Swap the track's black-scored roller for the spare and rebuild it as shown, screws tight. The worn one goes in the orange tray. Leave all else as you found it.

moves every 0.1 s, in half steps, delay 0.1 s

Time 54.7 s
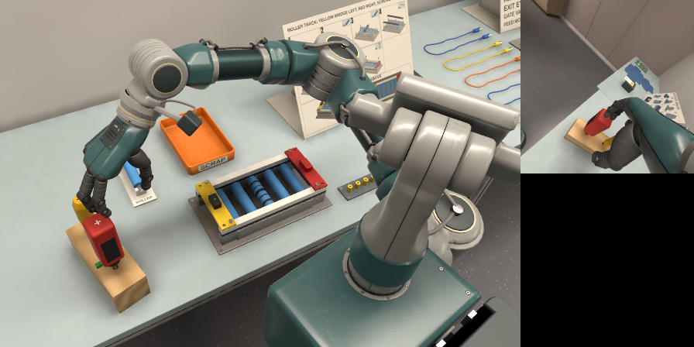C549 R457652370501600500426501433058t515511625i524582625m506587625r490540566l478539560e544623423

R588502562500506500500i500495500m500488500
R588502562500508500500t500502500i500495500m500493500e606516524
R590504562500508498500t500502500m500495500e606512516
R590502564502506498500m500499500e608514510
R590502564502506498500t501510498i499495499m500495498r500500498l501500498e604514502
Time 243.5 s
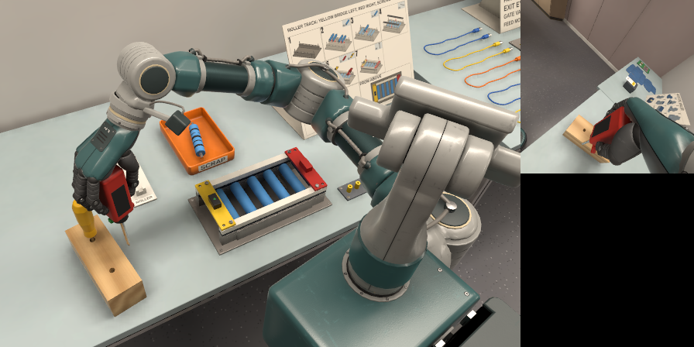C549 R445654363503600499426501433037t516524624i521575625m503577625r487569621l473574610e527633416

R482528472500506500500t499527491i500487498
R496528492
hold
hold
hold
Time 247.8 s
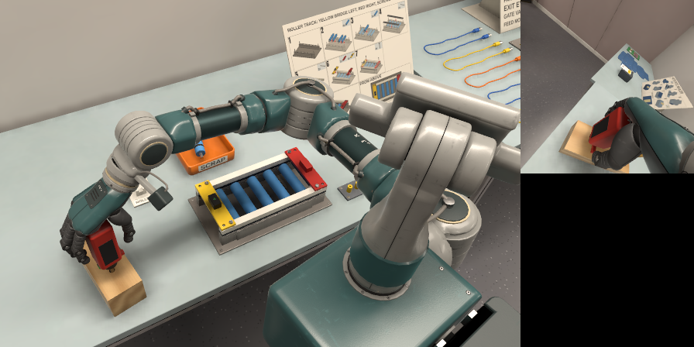C549 R442674358500600499416499446073t515503625i521591626m504591626r488591621l473593608e529641417

R502424498t500484498i500514498m500516500r500515500l500510495
R502418498i500509498r500511500
R500414496t500496499r500506500l499506497
R502414492e488448490
R506412484e492444490
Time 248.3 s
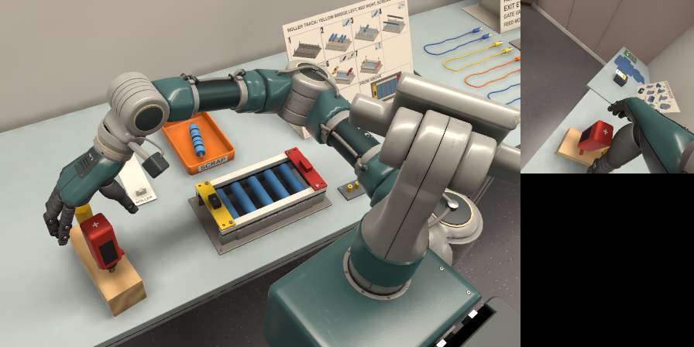C549 R442654358500600499415499447096t515488623i521606624m504607626r488607621l472603603e527631416

R516414470
R526418454
R528432448
R522450454
R514470470
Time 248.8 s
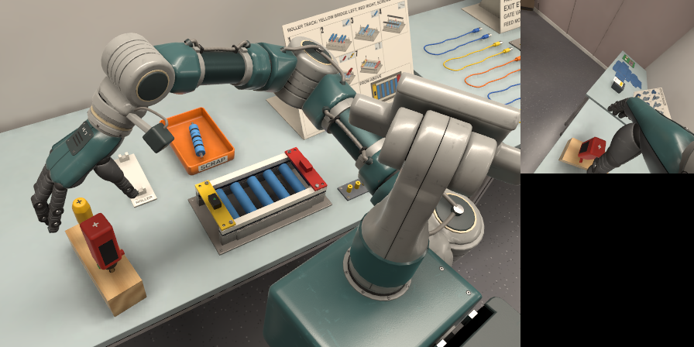C549 R447635348500600499415499447096t515488623i521606624m504607626r488607621l472604602e525618412

hold
hold
hold
R500500496
hold
R500500494
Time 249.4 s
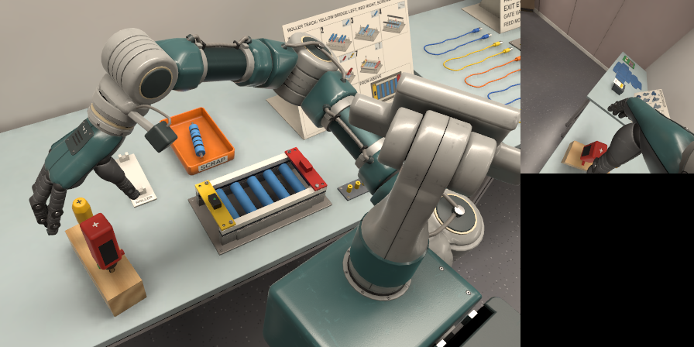C549 R448634347500600499415499447096t515488623i521606624m504607626r488607621l472604602e524617412

hold
hold
hold
hold
hold
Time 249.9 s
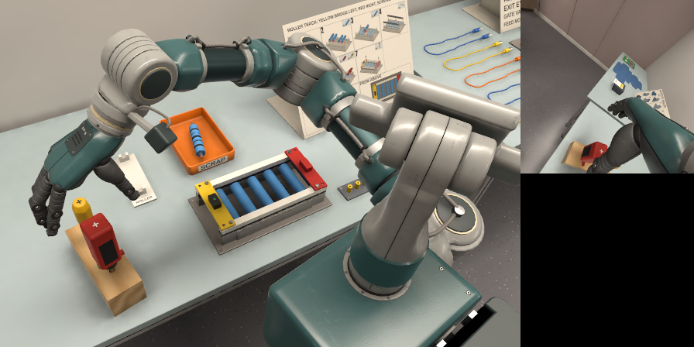C549 R448634347500600499415499447096t515488623i521606624m504607626r488607621l472604602e524617412

hold
hold
hold
hold
hold
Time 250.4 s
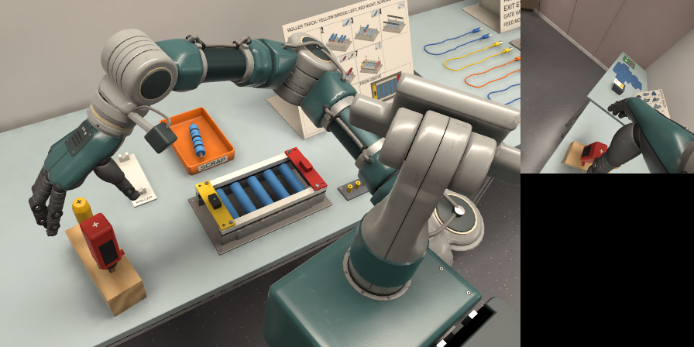C549 R448634347500600499415499447096t515488623i521606624m504607626r488607621l472604602e524617412

done
